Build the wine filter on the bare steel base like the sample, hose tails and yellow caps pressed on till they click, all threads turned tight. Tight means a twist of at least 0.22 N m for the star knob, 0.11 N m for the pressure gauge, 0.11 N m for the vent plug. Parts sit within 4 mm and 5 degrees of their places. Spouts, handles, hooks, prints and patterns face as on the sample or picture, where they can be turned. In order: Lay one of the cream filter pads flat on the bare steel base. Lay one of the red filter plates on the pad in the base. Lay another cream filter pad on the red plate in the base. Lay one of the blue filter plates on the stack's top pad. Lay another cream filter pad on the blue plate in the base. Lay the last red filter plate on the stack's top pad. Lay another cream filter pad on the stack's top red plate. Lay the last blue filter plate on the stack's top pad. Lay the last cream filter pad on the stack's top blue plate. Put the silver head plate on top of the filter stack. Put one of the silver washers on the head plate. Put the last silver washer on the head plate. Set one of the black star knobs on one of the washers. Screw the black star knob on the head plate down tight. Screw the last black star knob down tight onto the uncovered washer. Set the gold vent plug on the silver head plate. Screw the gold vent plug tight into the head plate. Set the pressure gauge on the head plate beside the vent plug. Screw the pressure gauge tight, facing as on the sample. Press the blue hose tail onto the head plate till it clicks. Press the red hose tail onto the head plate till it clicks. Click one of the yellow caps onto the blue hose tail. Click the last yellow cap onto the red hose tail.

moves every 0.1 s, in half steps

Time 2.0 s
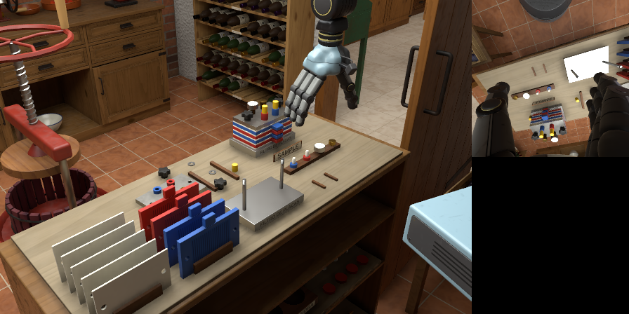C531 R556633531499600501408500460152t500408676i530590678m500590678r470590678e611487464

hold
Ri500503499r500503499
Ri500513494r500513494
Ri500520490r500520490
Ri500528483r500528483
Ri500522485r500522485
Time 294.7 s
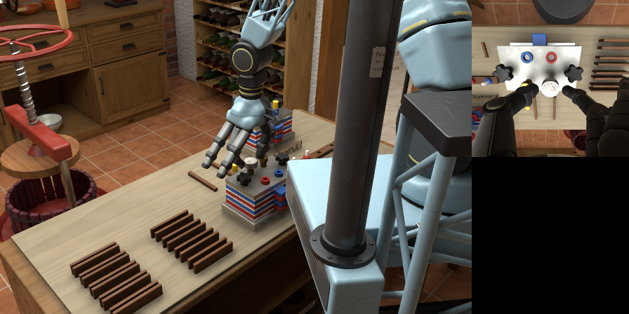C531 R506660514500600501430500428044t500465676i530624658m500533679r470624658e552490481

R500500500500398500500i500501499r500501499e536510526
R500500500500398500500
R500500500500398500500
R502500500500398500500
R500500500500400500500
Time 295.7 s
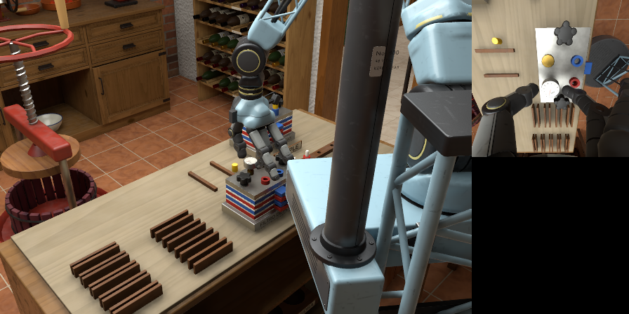C531 R507660514500600501563501422044t500465676i530625657m500533679r470625657e571497493

R500500500
R500500500t500503500m500496500
R500502498t500505500m500494500
R500504500t500505500
R500504500m500496499r500499501
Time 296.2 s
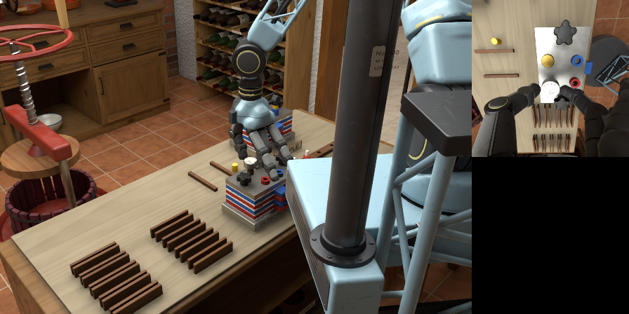C531 R507660514500600501562501422036t500469676i530625657m500529679r470625657e570497493

R502504500t500507498i500496504m500489496r500495504
R502504500t500501500i500501500m500498499r500500501
R500502500500520500500t500501500m500499500r500501499
R500502500500560500500t500502499i500501499m500496499r500502499
R500502500500590500500t500507498i500497502m500489497r500496503
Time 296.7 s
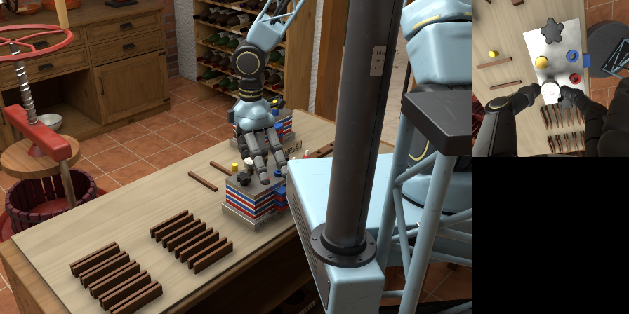C531 R507661514500600501536501407034t500470676i530624658m500527678r470624657e567496492

R500500500500602500500t500511497i500493506m500482495r500493506
R500500500500604500500t500512496i500491507m500482494r500493506
R500500500500604500500t500511497i500493505m500483495r500492506
R500498500500604500500t500509498i500495504m500486496r500492506e452484467
R500500500500606500500t500508498i500498501m500487496r500492506
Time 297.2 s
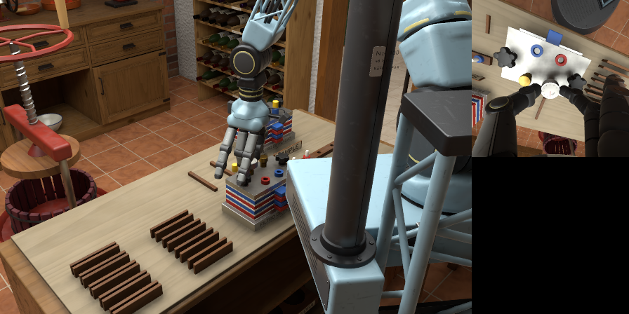C531 R507661514500600500442500419032t500471676i530609670m500526678r470613667e555492484

R500500500500606500500t500507498m500488496r500492505
R500500500500604500500t500506498m500490497r500492505
R500500500500604500500i500495503m500491497r500493504
R500500500500604498500i500493504r500493504
R500500500500604498500r500494503
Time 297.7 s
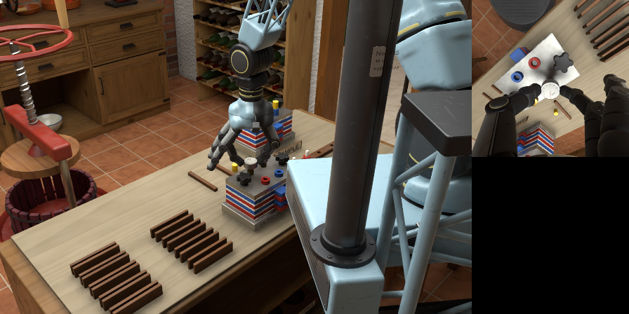C531 R506661514500600500400500506032t500471675i530604672m500527678r470602673e544490477

R500500500500604500500t500507498i500496502m500488497r500495502
R500500500500604500500t500509498i500496502m500486496r500496502
R502500500500604500500r500496502
R500500500500604500500i500496502
R500500500500604498500t500508498m500487497
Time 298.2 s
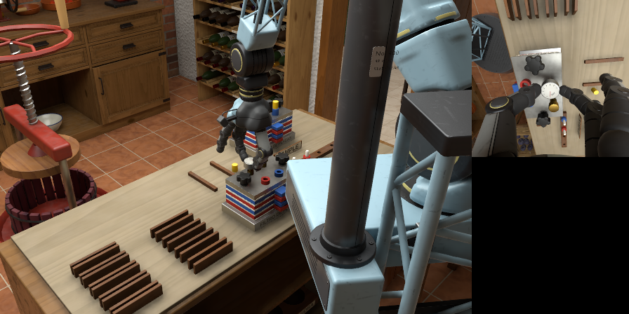C531 R506661515499600500451499587032t500471676i530599675m500526678r470596676e533489470

R500500500500588498500t500507498m500489497
R500500498502548500500i500498501m500490497r500499500e475502480
Rt500506499m500492498
Rt500505499i500499500m500493498r500500499
Rt500504499i500500499r500502499
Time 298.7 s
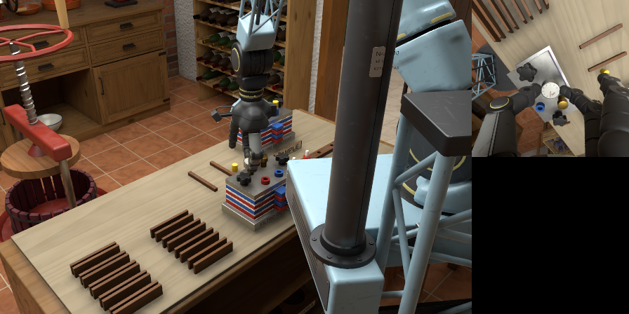C531 R506661515499600501480499598033t500471676i530596676m500527678r470595676e528489466

Ri500502498m500493498r500504498
Rt500503499i500503498m500495498r500505498
Rt500501500i500501500m500498500r500501500
R500498500t500499500i500498501m500499500r500497501
R500494500500498500500m500501500
R500492500500496500500t500499500i500498501
R502494500500468500500t500499500m500501500
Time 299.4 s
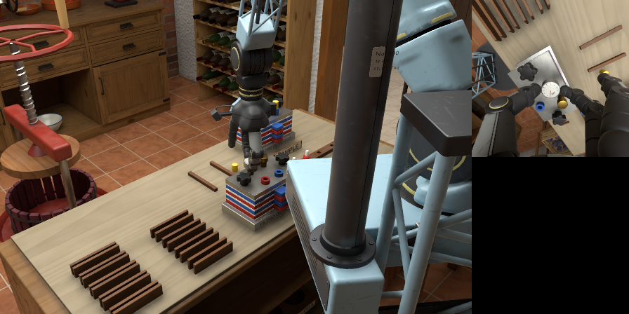C531 R506660514499600501478499598036t500470676i530596675m500529678r470595676e528489465

R502498500500430500500t500497500m500502500
R502500500500410500500t500496500m500504500
R500500500500406500500i500502499r500502499
R500498500498406500500i500514493m500502500r500516492
R500498502498406500500i500520488r500520489
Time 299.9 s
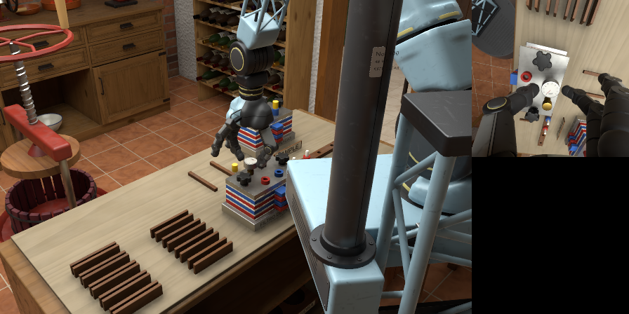C531 R506660514499600501420499561043t500466676i530597675m500532678r470596675e537488471

R502500502500404500500t500499500i500519488
R500500500500404500500i500515489r500515490
R500500498500406500500i500510492r500512491
R500500500500406500500i500506495
R502500500500406500500i500504497r500504496
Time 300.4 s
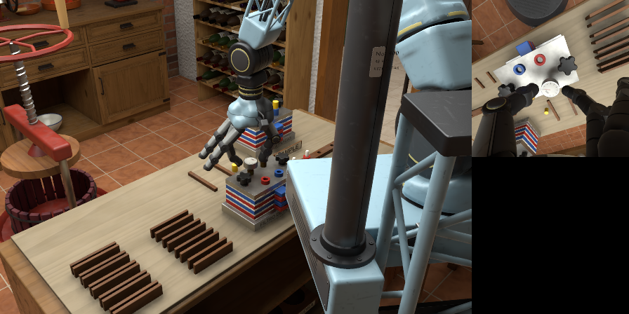C531 R506660514500600501406500465044t500465676i530622659m500532678r470623659e547489478

R500500500500406500500e537506524
R500500500500406502500
R500500500498406500500
R502500500498406500500i500501499
R500500500500406500500e537512524
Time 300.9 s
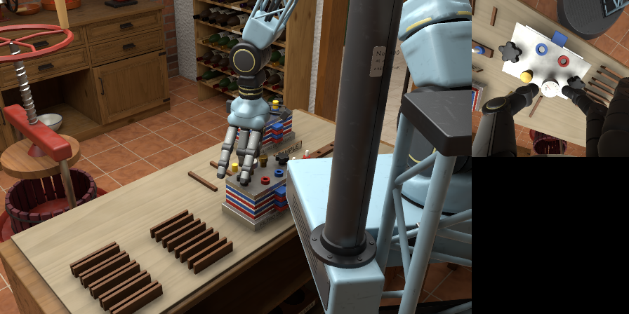C531 R507660515500600500470500405044t500465676i530623658m500532678r470624657e559492486

R500500500500406500500
R498500500500406502500i500502498
R500500502500406502500
R502500500500410500500
R500500498500440500500
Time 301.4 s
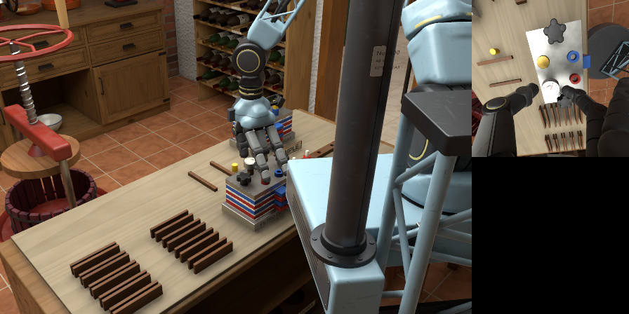C531 R507660515500600501548501412044t500465676i530623659m500532678r470624657e570497493

R498500498500476500500
hold
R500500500
Rt500502500i500502498m500499500
R500502500t500505500m500495500
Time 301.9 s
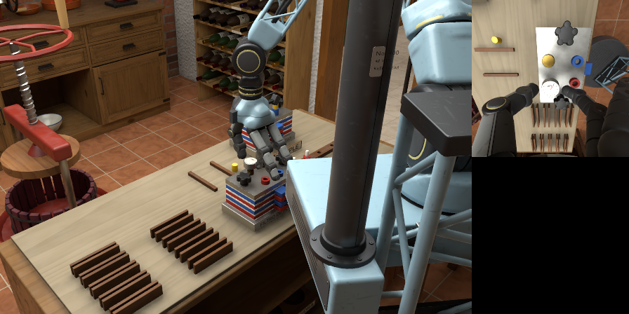C531 R507660514500600501564501423044t500465676i530623659m500532678r470624657e571497494

R500504500500498500500t500506500
R500504500t500502499m500498499
R502504500500500500500t500506499i500501499m500491498r500498502
R500502500500502500500t500510497i500497502m500484495r500494505
R500502500500504500500t500514496i500494505m500478493r500493506
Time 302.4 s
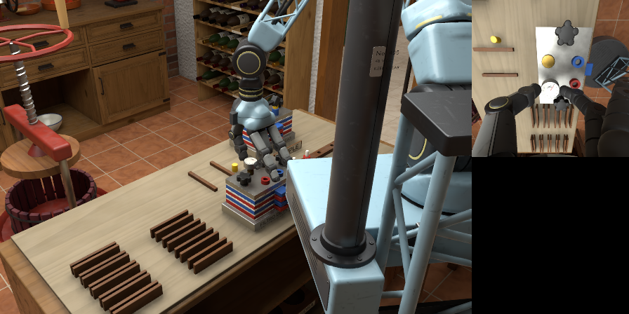C531 R507661514500600501564500423033t500471676i530620661m500527677r470622659e571498494

R500502500500534500500i500492506m500480493r500492506
R500502500500572500500i500494504m500481494r500492506
R500502500500592500500t500511497i500496503m500483495r500492506
R500502500500596500500i500499501m500484495r500492505
R500502500500596500500t500510497r500492505
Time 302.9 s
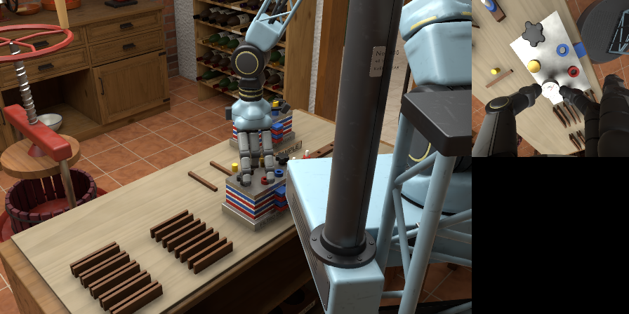C531 R507661515500600501506501400031t500472675i530608671m500526677r470610668e563494489

R500502500500596500500m500485496r500492505e450484469
R500502500500596500500r500492505
R500502500500596500500i500499500r500492504
R500502500500596500500t500509498m500486496r500493504
R500502500500596500500i500499500r500494503
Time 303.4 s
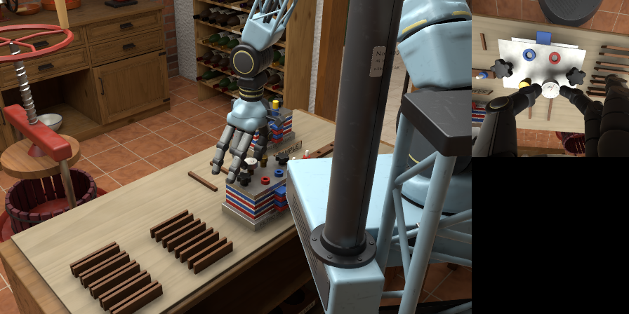C531 R507661515499600500431500428032t500472675i530607671m500527677r470600674e551491482

R500502500500596498500i500495503m500486496
R500502500500594498500t500508498i500493504
R500502500500594500500m500488497
R500502500500596500500r500499500
R500502500500596500500t500507498i500497501m500489497
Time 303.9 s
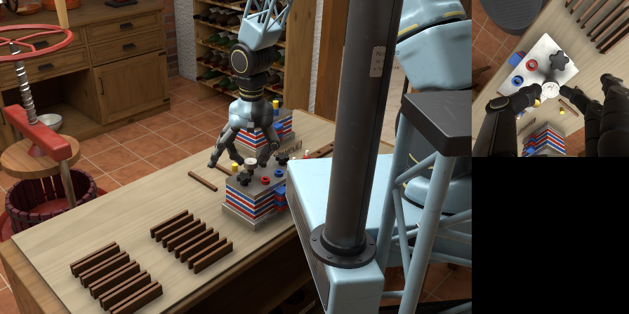C531 R506661515499600500402499519032t500471676i530601674m500527678r470595676e541489475

R500502500500596500500
R500502500500596500500i500498501m500490497
R500502500500596500500i500497501
R500502500500596500500i500497501
R500502500500592498500
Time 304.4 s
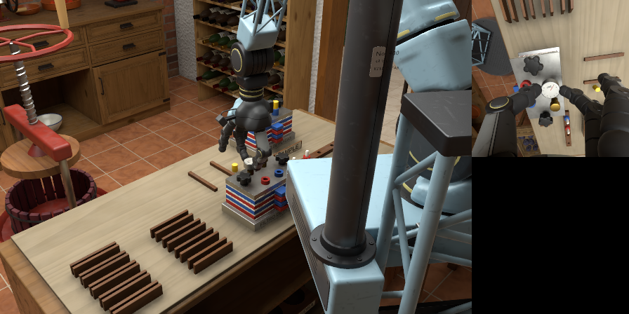C531 R506661515499600501455499589032t500471676i530596676m500527678r470594676e531489469

R500502500500562498500
R500502498500524500500
hold
hold
Rt500506498i500499500
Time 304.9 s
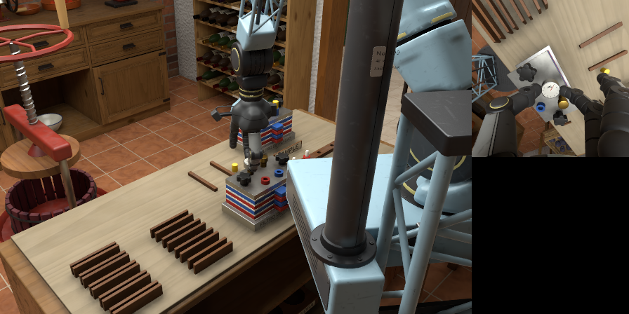C531 R506661515499600501482499598032t500471676i530595676m500527678r470594676e528489466

R500500500t500503499i500499500m500496499
R500496500500498500500t500499500i500501500m500500501
R500494500500492500500i500501500m500501500
R500494500500458500500t500499500
R502496500500424500500t500499500m500501499e525496516
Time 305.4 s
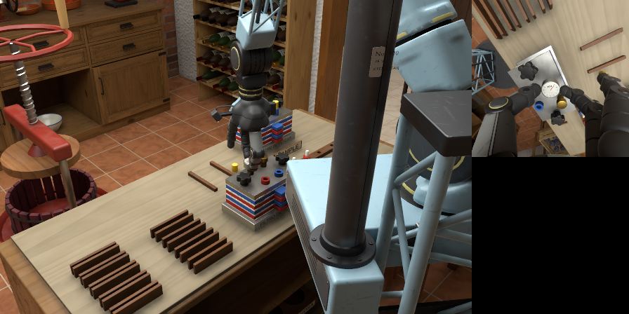C531 R506660514499600501469499595035t500470676i530595676m500528678r470594676e530489467

R502500500500408500500t500497500m500502500
R500500500500404500500t500496500m500503500
R500500500500404500500i500507497r500507497
R502500500500406500500i500517491m500502500r500518490
R502500500498406500500i500520488r500520489
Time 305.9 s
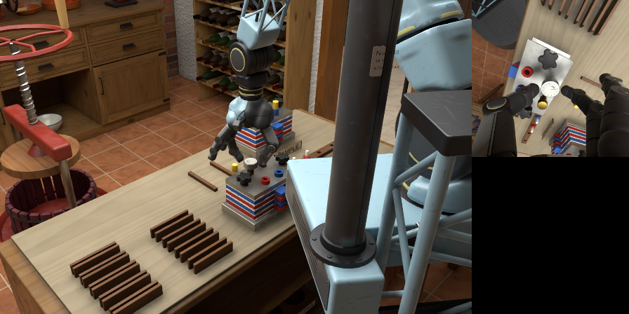C531 R506660515499600501410499543041t500466676i530599675m500531678r470598675e539488473

R500500500498406500500t500499500i500519487m500501500r500518488
R500500500500406500500i500512491r500514490
R500500500500404500500i500509493r500509492
R500500500500404500500r500506495
R502500502500406502500i500503497r500503497
